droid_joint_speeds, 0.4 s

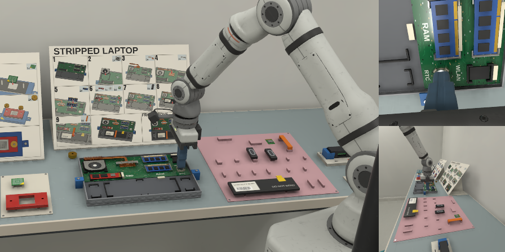R joints -20 41 103 0 36 -56, 569 183 35, 0 0 -100, 97 -25 0, 0. Torso joints 493. Base. Camera -715 975 923, 75 -47 -46, -49 -87 8

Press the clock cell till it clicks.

[0.00, 0.03, 0.00, 0.00, -0.03, 0.00, 1.00, 0.000, 0.000, 0.000, 0.000]
